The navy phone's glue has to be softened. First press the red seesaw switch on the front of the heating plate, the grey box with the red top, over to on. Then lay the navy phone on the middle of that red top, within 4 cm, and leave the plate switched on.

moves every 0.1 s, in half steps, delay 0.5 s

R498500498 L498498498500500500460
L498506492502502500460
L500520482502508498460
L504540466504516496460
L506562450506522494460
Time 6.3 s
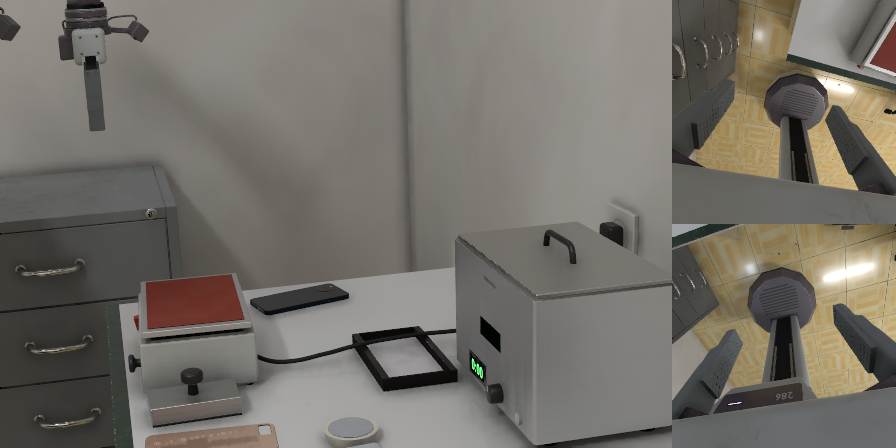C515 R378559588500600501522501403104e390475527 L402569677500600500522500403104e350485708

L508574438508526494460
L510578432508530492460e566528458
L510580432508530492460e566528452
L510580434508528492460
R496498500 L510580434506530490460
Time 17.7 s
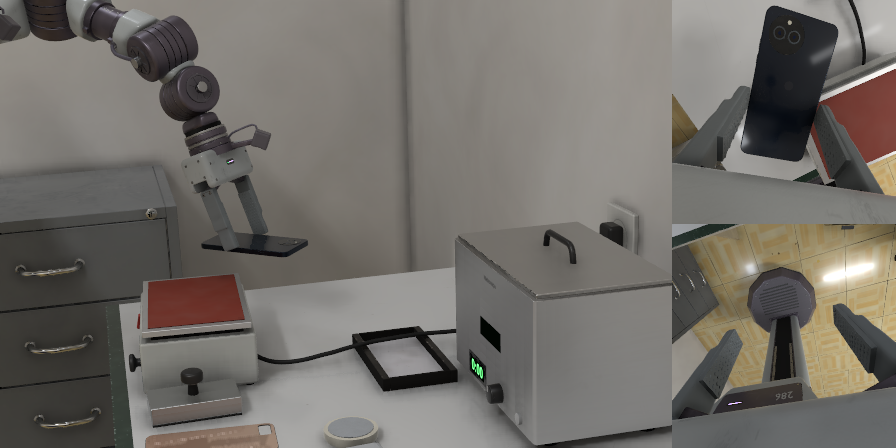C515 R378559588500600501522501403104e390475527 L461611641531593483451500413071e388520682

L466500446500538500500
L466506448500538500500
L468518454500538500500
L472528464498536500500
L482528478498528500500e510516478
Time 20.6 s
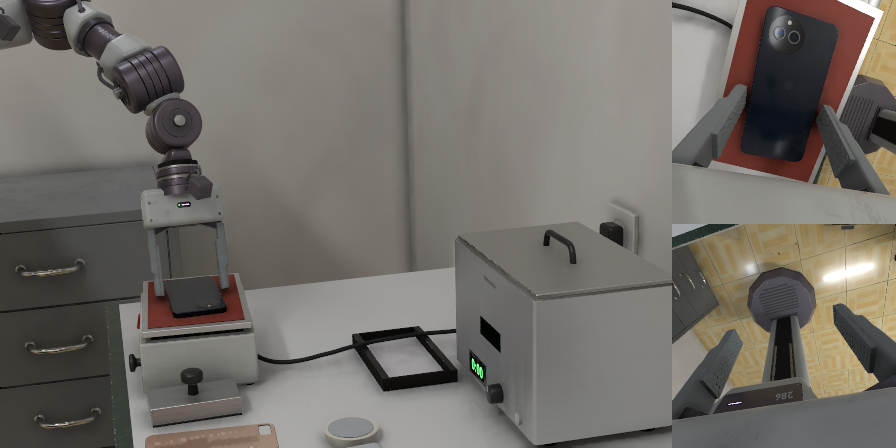C515 R378559588500600501522501403104e390475527 L444620612509593465403500476078e392523671

L492430510
L482412520
L470412540e468436542
L462426554e462444554
L464450552e468462546
L472470538
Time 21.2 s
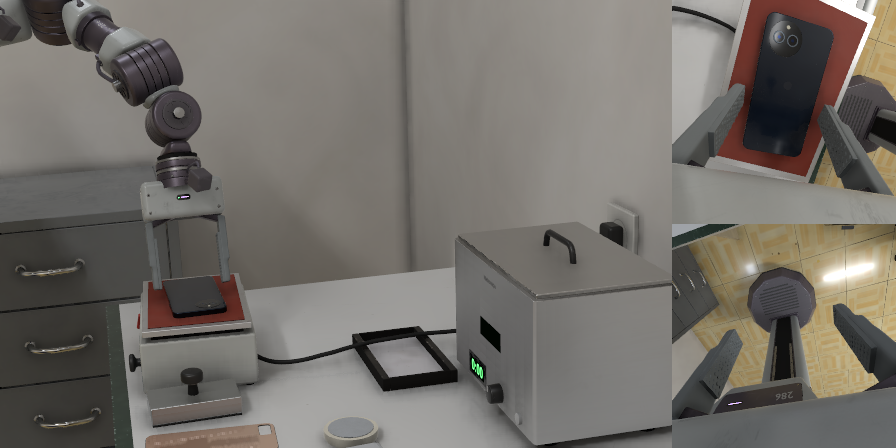C515 R378559588500600501522501403104e390475527 L444617612509593465403500476082e391521672

L486486518
L494496504
hold
hold
hold
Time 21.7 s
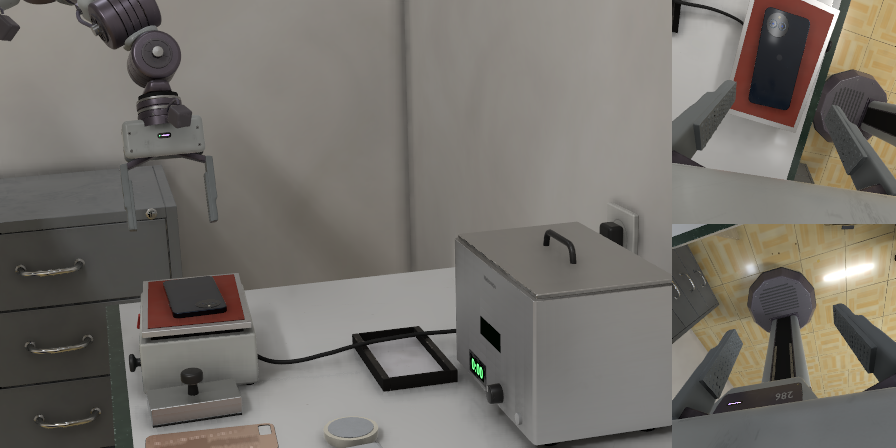C515 R378559588500600501522501403104e390475527 L437596622509593465403501475104e383506683

hold
hold
hold
hold
hold
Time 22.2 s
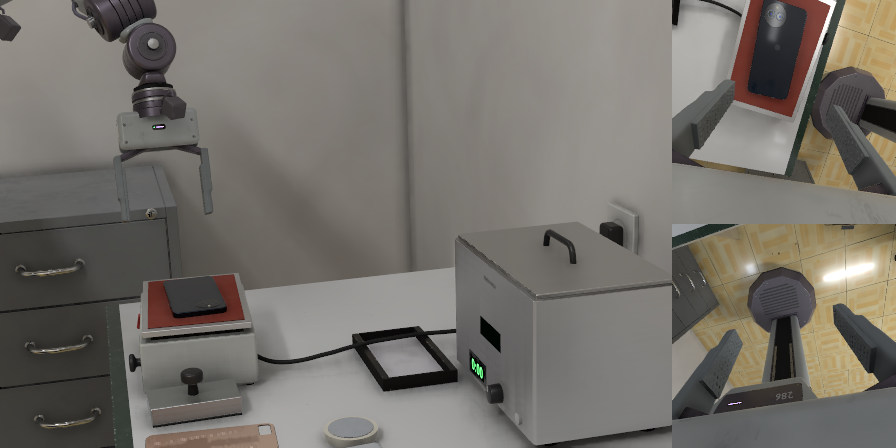C515 R378559588500600501522501403104e390475527 L435595625509593465403500476104e381504686

hold
hold
hold
hold
hold
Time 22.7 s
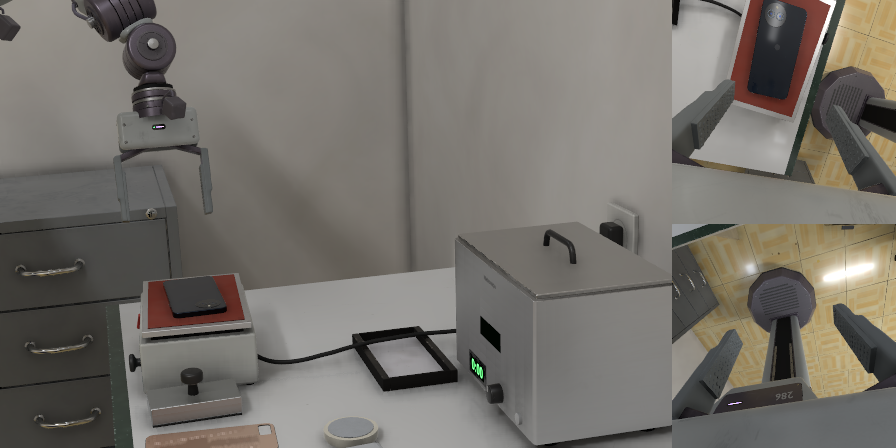C515 R378559588500600501522501403104e390475527 L435595625509593465403500476104e381504686

hold
hold
hold
hold
hold
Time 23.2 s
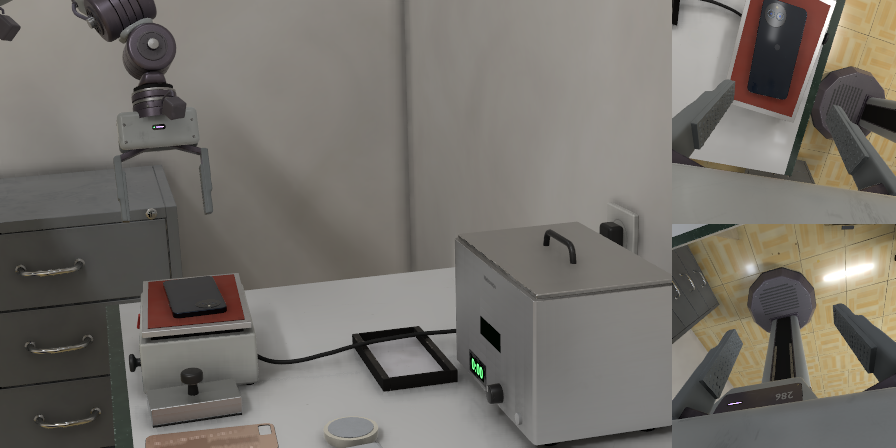C515 R378559588500600501522501403104e390475527 L435595625509593465403500476104e381504686

done
